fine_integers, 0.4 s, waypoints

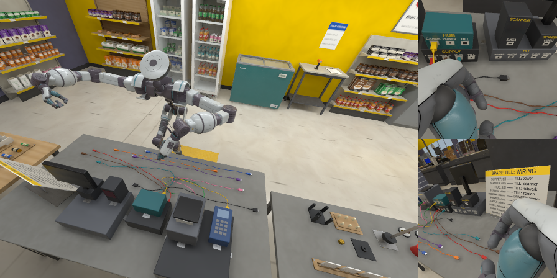R 564 -557 307, -21 73 -65, 96 27 0, 10, tips 24 36 133, 26 80 135, 9 54 92. L 715 250 194, -25 -59 -77, -93 -9 37, 10, tips 24 -36 133, 26 -80 135, 9 -55 93. Base. Camera 1386 665 1013, -74 -10 -67, -21 97 9
56396,-55747,30721,-14293,-18875,-6559,1037,2424,3626,13284,2600,7990,13485,893,5417,9224,71488,24976,19395,19220,-15480,2459,1033,2386,-3635,13296,2598,-7963,13517,874,-5453,9255,0,0,0

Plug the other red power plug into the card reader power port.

56359,-55771,30672,-14294,-18867,-6575,1027,2431,3636,13284,2627,8063,13453,893,5419,9235,76701,8728,17158,20289,-15807,3757,1022,2392,-3646,13297,2587,-7953,13518,874,-5461,9186,-4,-11,0
